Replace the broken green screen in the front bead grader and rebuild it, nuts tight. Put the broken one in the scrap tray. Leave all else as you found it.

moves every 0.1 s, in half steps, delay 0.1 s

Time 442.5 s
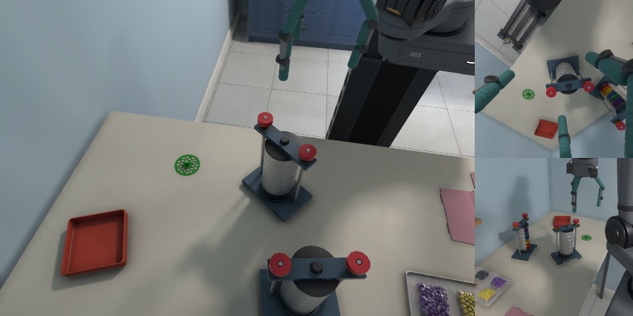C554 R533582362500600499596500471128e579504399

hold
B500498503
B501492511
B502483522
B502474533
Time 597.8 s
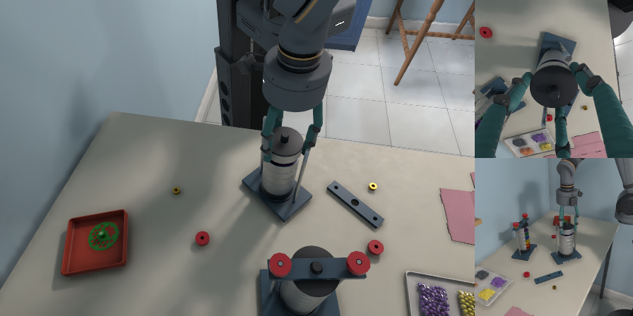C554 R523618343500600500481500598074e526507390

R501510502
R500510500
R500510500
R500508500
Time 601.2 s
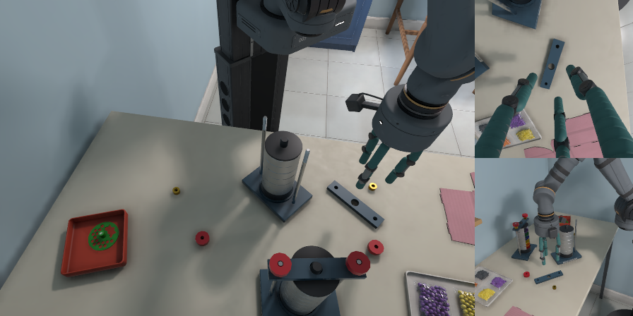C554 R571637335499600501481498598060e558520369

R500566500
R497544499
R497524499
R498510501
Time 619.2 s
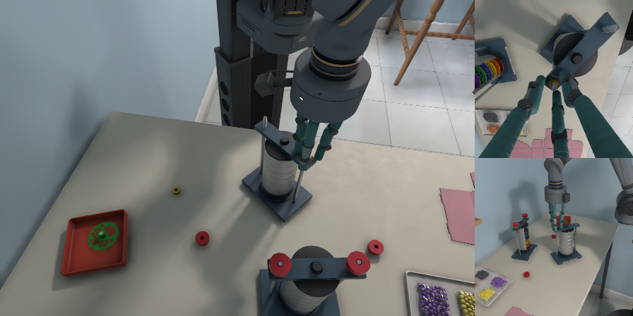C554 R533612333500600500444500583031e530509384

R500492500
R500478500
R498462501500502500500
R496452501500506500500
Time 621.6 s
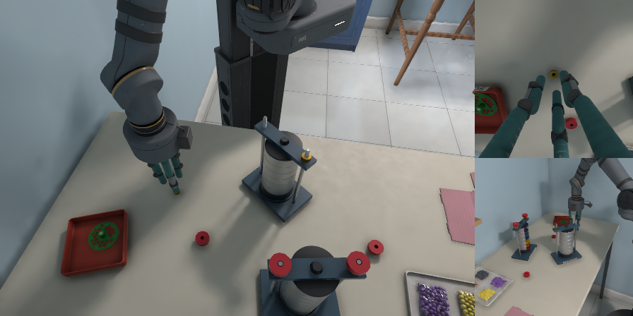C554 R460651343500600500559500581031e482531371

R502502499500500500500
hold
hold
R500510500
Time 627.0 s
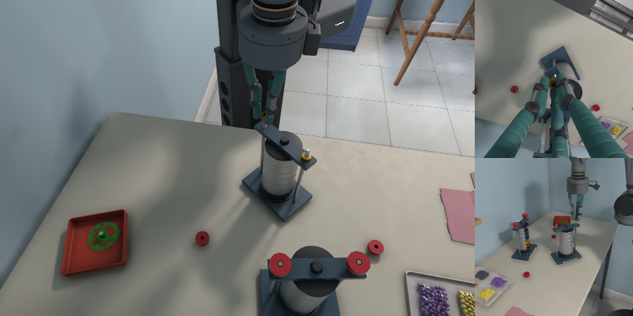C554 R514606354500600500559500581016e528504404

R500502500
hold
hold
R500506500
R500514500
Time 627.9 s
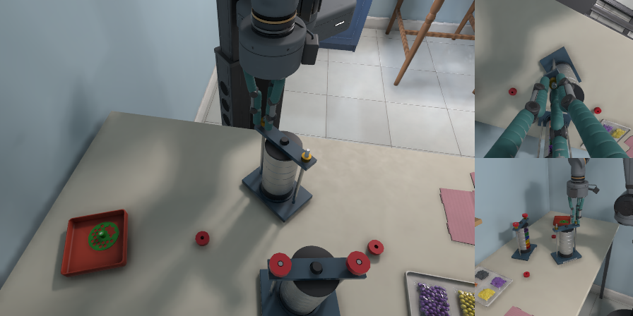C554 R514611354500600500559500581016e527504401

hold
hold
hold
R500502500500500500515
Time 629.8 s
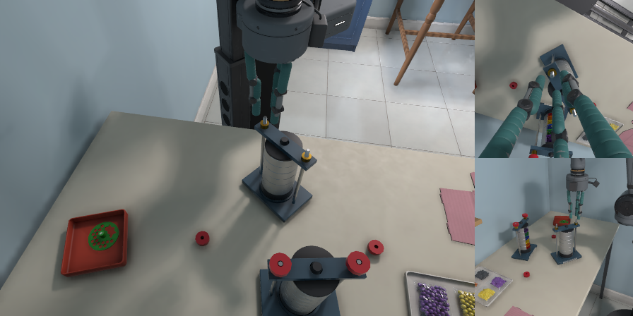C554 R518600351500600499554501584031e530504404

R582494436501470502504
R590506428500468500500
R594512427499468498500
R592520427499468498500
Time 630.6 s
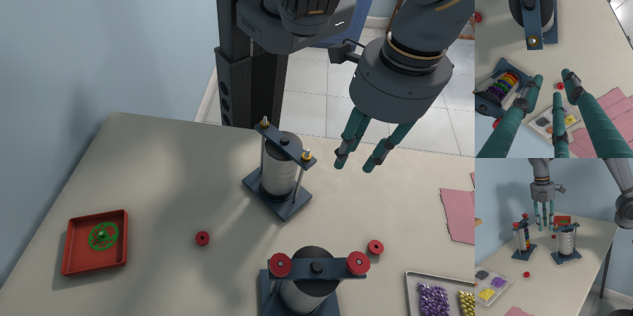C554 R555606322499600501510499599039e547515374

R573570439497468499503
R562586450497468497500
R549600459497468497500
R531606470497468499500
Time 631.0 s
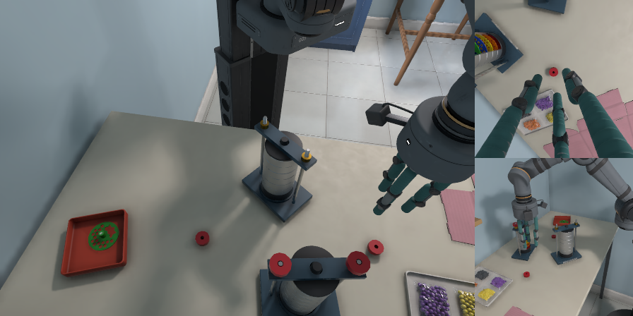C554 R570623310499600501486499599042e556528360

R522608480497468499500
R510598487497472497500
R504582494497478497503
R499558496497486499500
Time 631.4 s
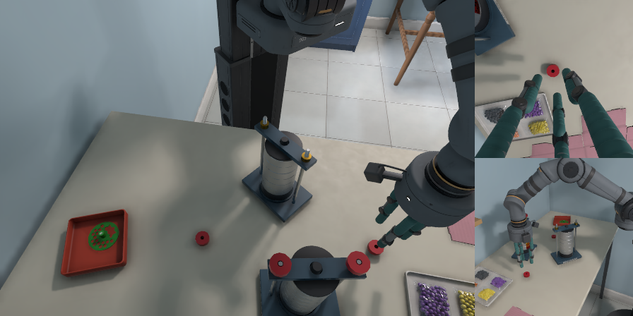C554 R575645307499600501465499594042e560540353

R497536499499492498500
R497516499
hold
hold
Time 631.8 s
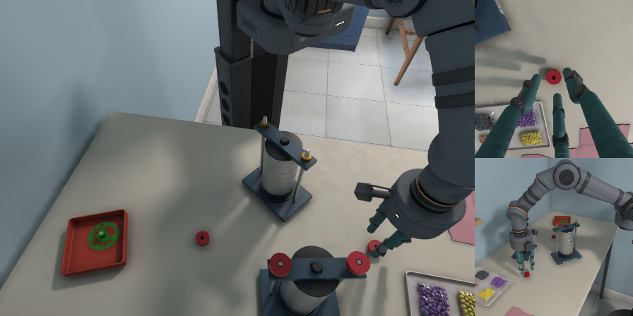C554 R575651306500600500460500591045e560542351

hold
hold
R500512500
R502524499
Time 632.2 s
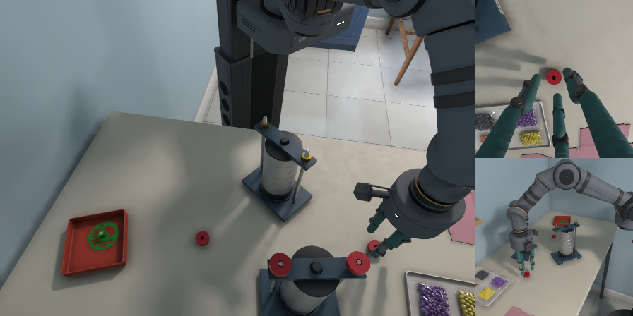C554 R575653307500600500460500592045e560543351

R502532499
R501534497
R499528498498500501500
R500522500
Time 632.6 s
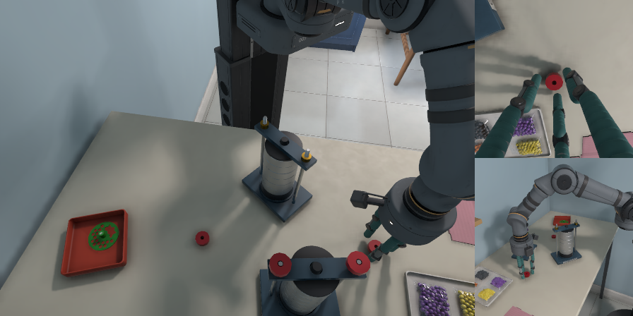C554 R575659306500600500460500592045e560547349

R501512502
hold
hold
R500500500500500500475
hold
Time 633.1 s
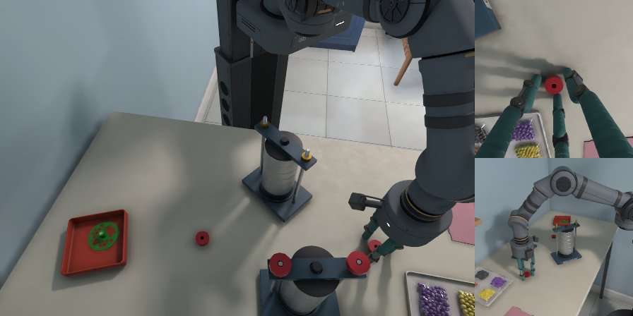C554 R575661306500600500460500592045e561548349

hold
hold
hold
hold
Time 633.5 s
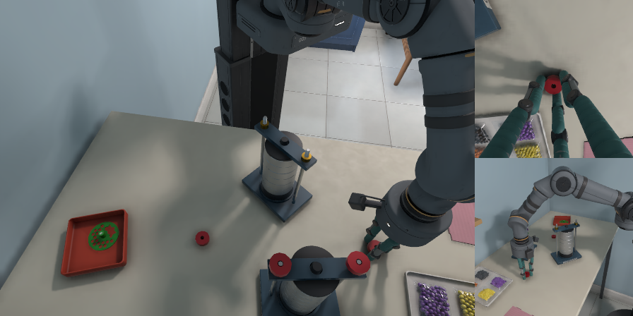C554 R575661306500600500460500592030e561548349

hold
hold
hold
hold
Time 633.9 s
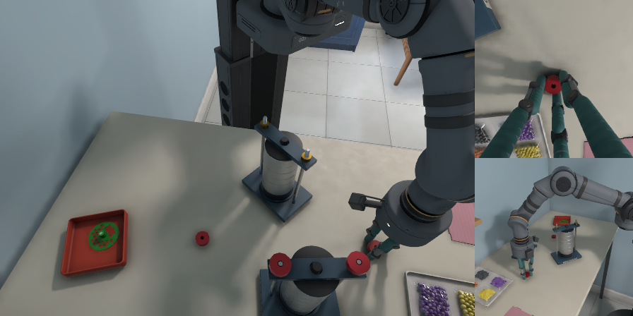C554 R575661306500600500460500592029e561548349

R498486501
R494468502500498500500
R483452511500492500500
R469442521500488500500
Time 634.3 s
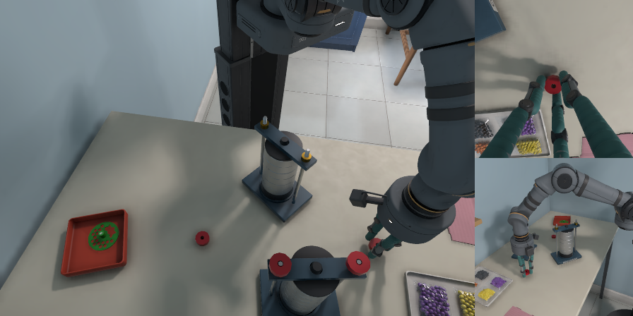C554 R572653308500600499456501590029e559543351

R455426528502484499500
R449412533503480501500
R446404536503478501500
R447402536503478501500
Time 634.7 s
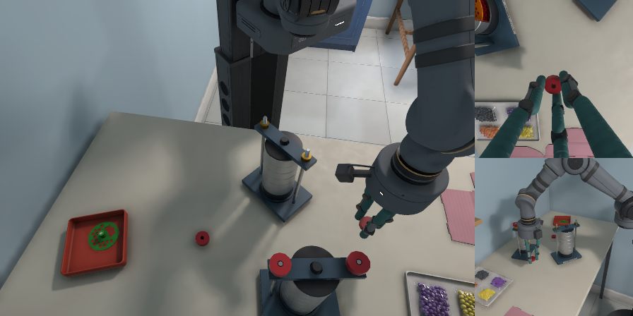C554 R563636314500600498445501584029e550527361

R447402536503478501500
R447402534503478501500
R447402536503480501500
R447402536503480501500
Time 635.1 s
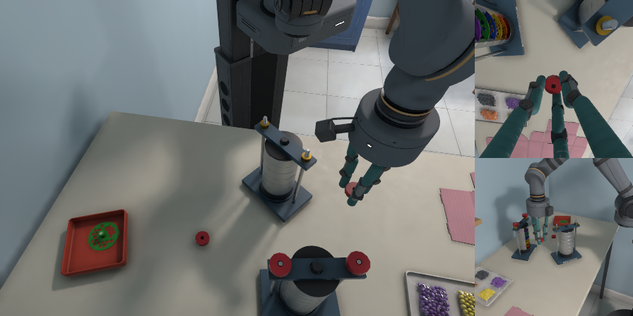C554 R550612322500600498431501572029e541514374

R446402536503478501500
R445406535503478501500
R447422534504482500500
R452440530504486500500
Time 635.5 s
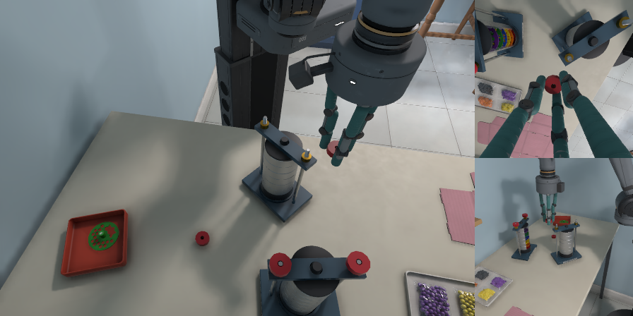C554 R540595329500600499422501562029e532508387

R462464524503488501500
R471486518501492502500
R483508511501494502500
R493518505
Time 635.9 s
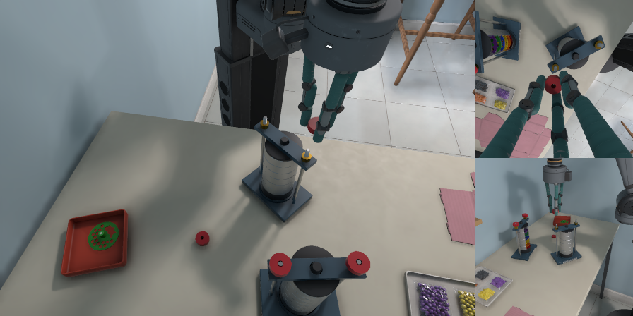C554 R533591333500600499418500557029e529506391

R498514501
hold
R500500500
hold
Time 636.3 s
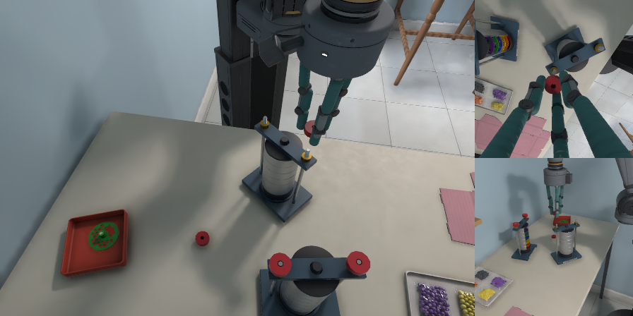C554 R533593333500600500418500557029e529507391

R500502500500498500500
R500514500502486499500
R501526502502474499500
R503540501500472500500
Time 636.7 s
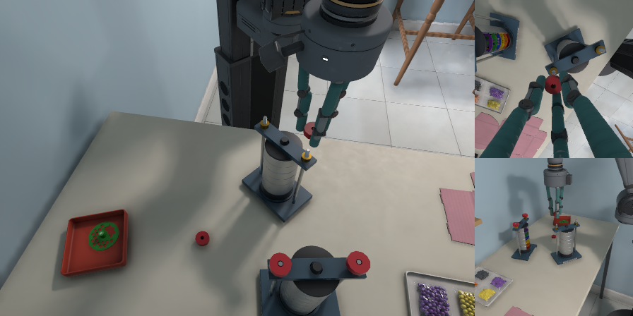C554 R533597333500600500411500546029e528507390

R501548502499480498500
R500540500499490498500
R500526500
R501520502
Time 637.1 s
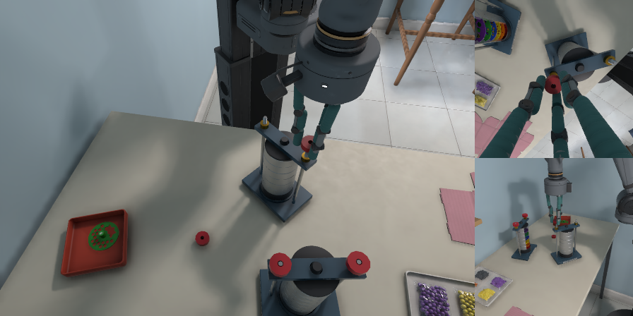C554 R533605333501600500408500539029e528508388

R500518500
R500518500
R500518500
hold
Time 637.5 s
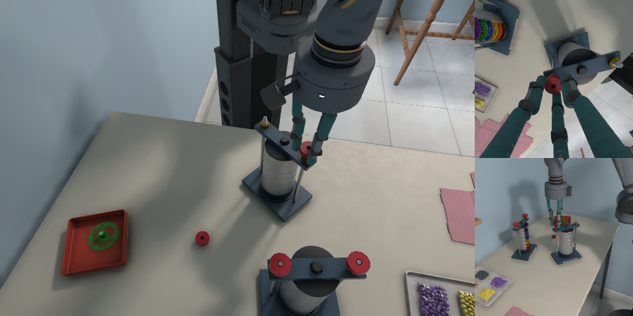C554 R533608333500600500408500539029e528508386

hold
R502504499500526500500
R502504499500556500500
R502504499500584500500
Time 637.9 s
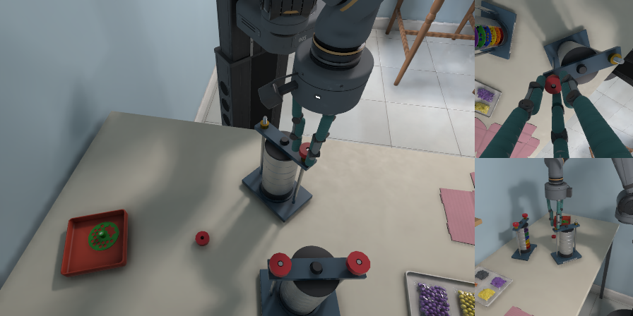C554 R533608333500600500422500563029e529508386

R502504499500602500500
R500504500500610500500
R500504500500612500500
R500504500501612502500
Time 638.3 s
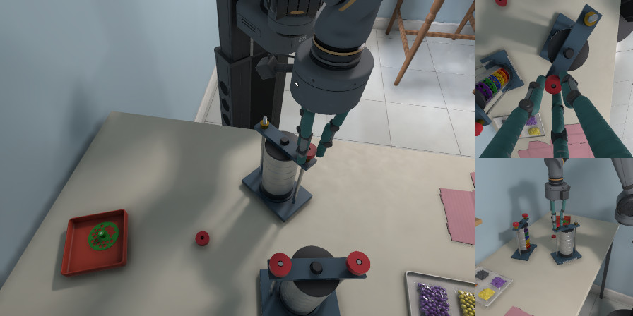C554 R533608333500600500483500598029e531508386

R500504500500612500500
R500504500500614500500
R500504500501614502500
R500504500500612500500
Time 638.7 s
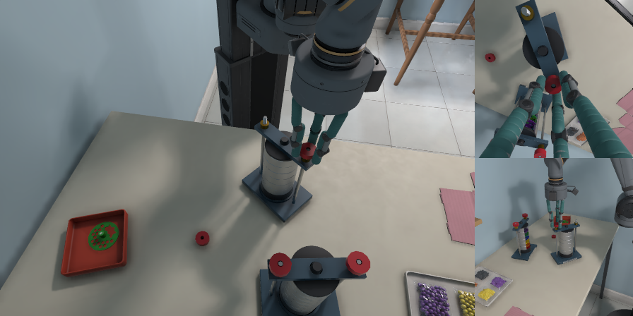C554 R533608333500600500561500579029e535508386

R500504500500612500500
R500504500501612502500
R501504502500612500500
R501504502500612500500
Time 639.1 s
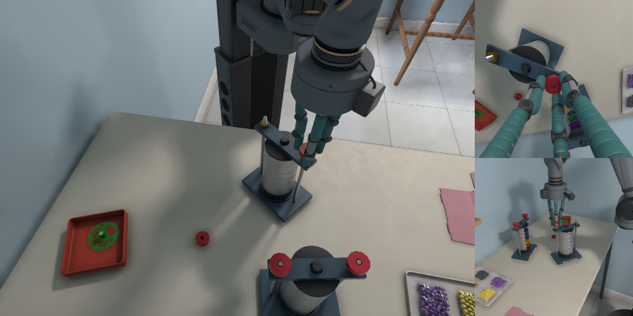C554 R533608333500600500600500508029e538508386

R501504502501612502500
R501504502500614500500
R501504502500614500500
R501504502501612502500
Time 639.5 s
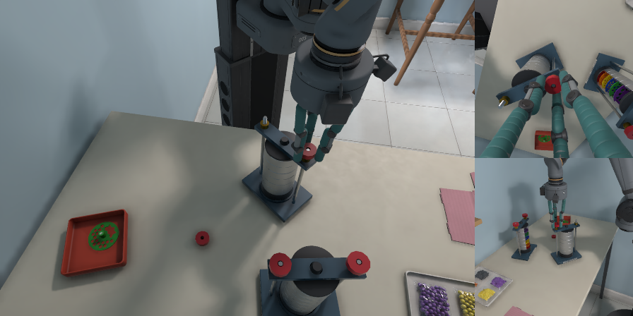C554 R533608333500600500573500431029e540509386

R501504502500612500500
R501504502500614500500
R501504502501612502500
R503504501501612502500
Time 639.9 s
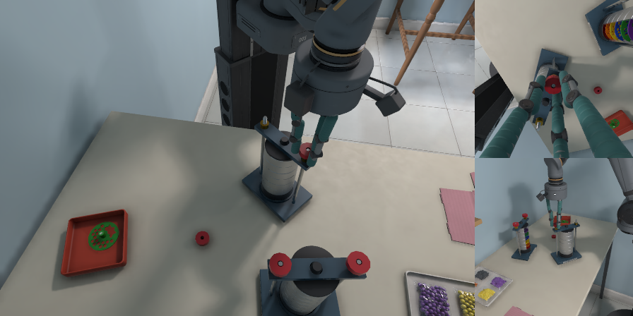C554 R533608333500600500488500401029e543510386

R503504501500612500500
R503504501500614500500
R503504501501612502500
R503504501501612502500
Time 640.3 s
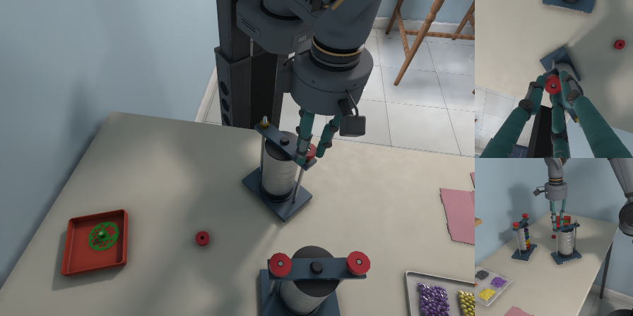C554 R533608333500600500418500442029e545511386

R503504501501612502500
R503504501501612502500
R503504501501610502500
R503504501500594500500
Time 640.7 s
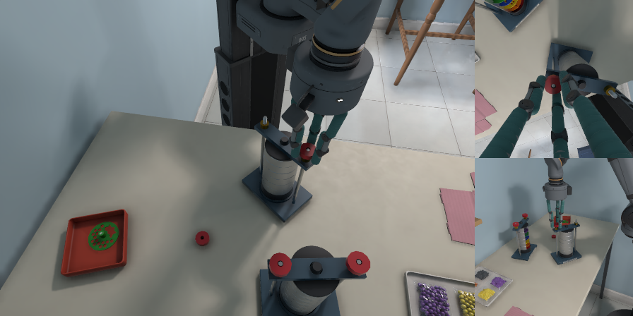C554 R533608333500600500401500511029e547512386

R502504499500572500512
R502504499501540502500
R502502499
R500498500500502500500
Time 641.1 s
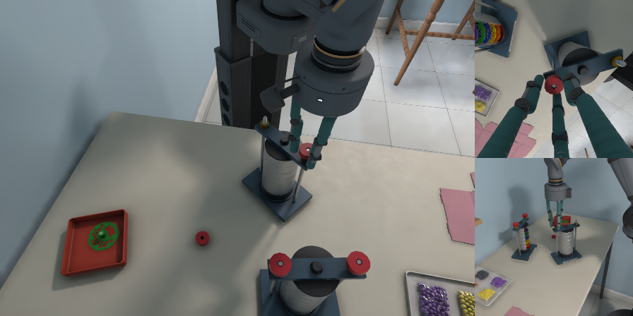C554 R533609333500600500410500543041e548513386

hold
R500500500
hold
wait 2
R500500500500472500500
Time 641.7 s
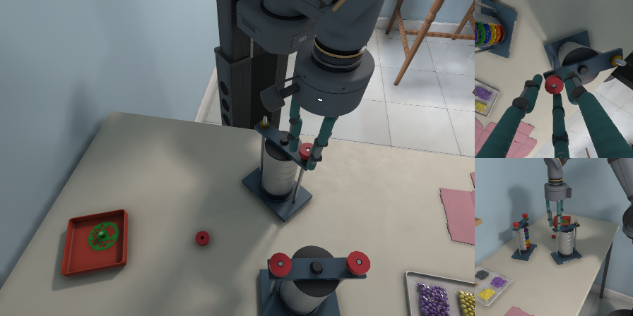C554 R533609333500600500410500543041e548513386

R500500500500440500500
R500500500500414500500
R500500500500398500500
R498500501500390500500
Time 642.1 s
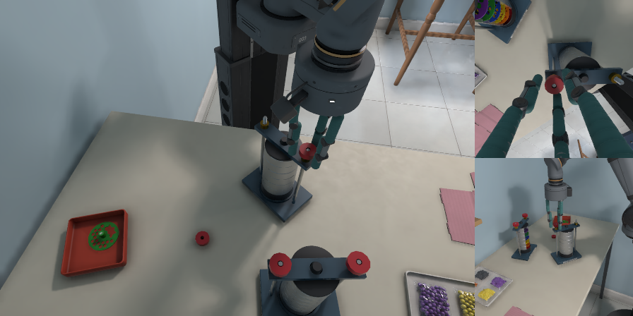C554 R533609333500600500400500496041e547512386

R498498501502388499500
R500500500502390499500
R500500500500390500500
R500500500500390500500
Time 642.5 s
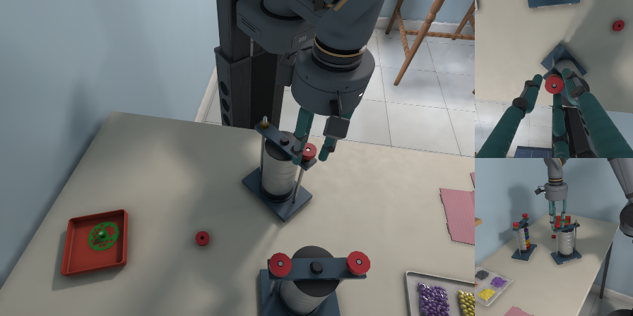C554 R533609333500600500436500423041e545511386

R500498500500390500500
R499500498502388499500
R500500500502388499500
R500500500501390497500
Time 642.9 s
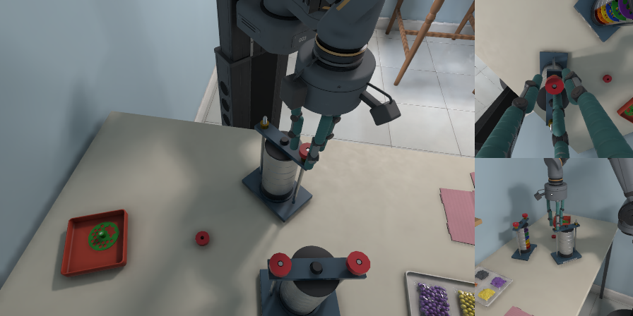C554 R533609333499600500525500403041e543510386

R500500500499390498500
R498500501500390500500
R500500500502388499500
R500500500502390499500
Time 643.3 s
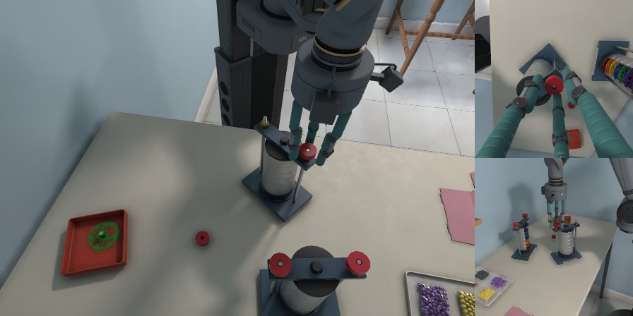C554 R533608333500600500583500444041e540509386

R500500500500390500500
R500498500500390500500
R500498500502390499500
R500500500502390499500
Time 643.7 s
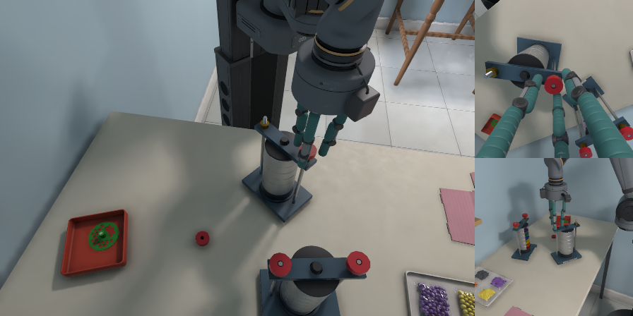C554 R533608333500600500594501534041e537508386

R500500500502390499500
R500500500502390499500
R500500500500390500500
R500500500499390498500
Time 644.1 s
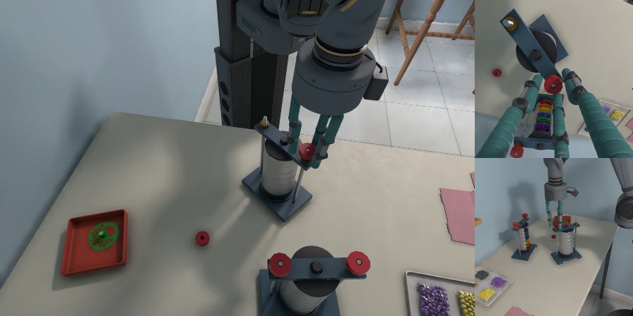C554 R533608333500600500548500588041e534508386

R500500500502388499500
R498500501502388499500
R500500500500390500500
R500498500500392500500
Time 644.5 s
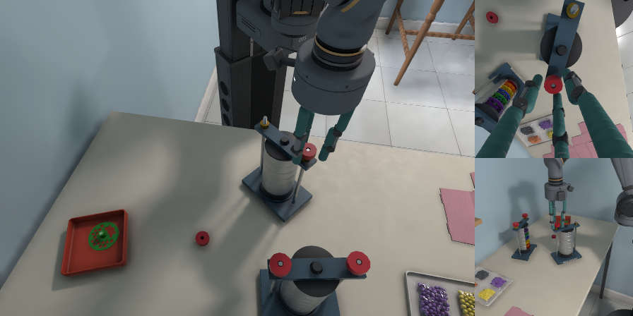C554 R533608333500600500457500590041e531508386

R500498500502394499500
R500500500502406499500
R500500500500428500500
R500500500500460500500
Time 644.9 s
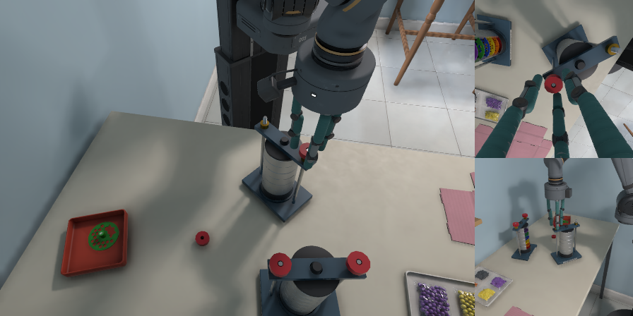C554 R533608333500600500409500542041e529508386

R500500500500486500500
hold
hold
R500500500499500498480
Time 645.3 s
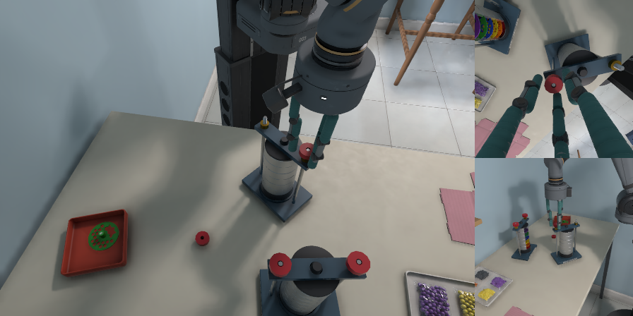C554 R533608333500600500407500536041e528508386

hold
hold
hold
hold
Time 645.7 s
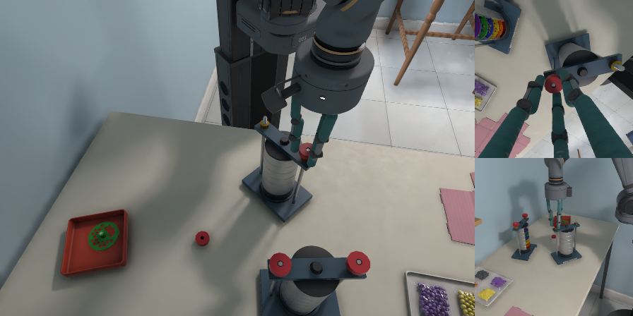C554 R533608333500600500407500536030e528508386

hold
hold
hold
R502500499500506500500
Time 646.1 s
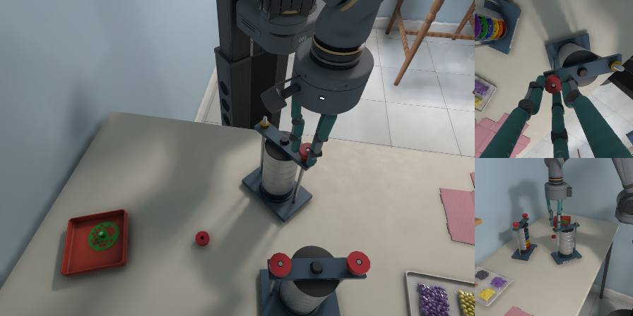C554 R533608333500600500407500536029e528508386

R502500499500530500500
R502500499500558500500
R502500499500584500500
R502500499500602500500
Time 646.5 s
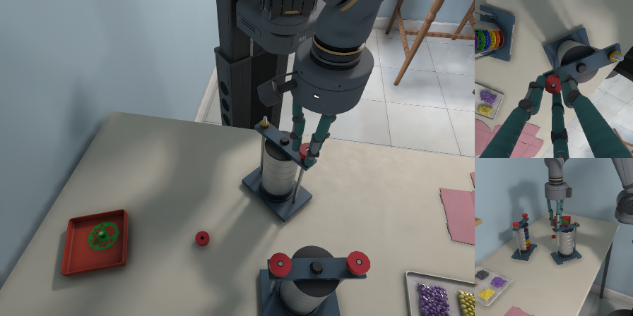C554 R533608333500600500428500569029e529508386

R502500499500610500500
R502500499500610500500
R500500500500610500500
R500500500500612500500
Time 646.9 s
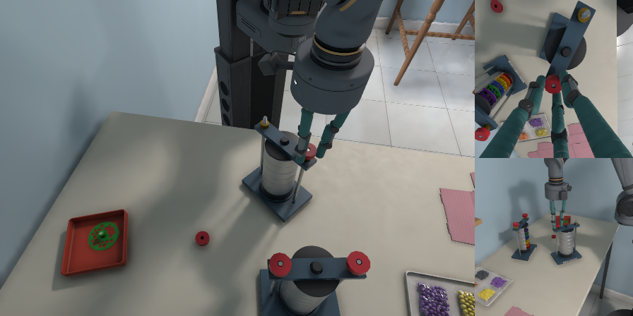C554 R533608333500600500502500600029e532508386

R500500500500612500500
R500500500500610500500
R500500500500610500500
R500500500500610500500
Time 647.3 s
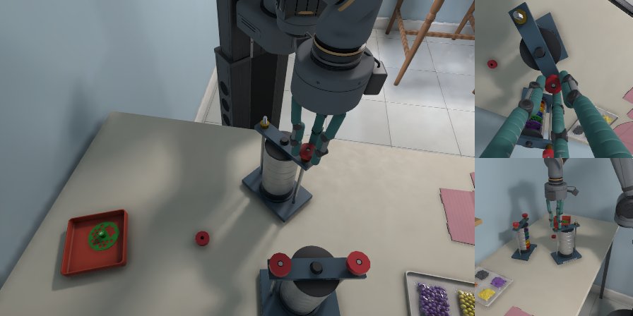C554 R533608333500600500569500573029e535508386

R500500500500610500500
R500500500500610500500
R501500502501612502500
R501500502501610502500
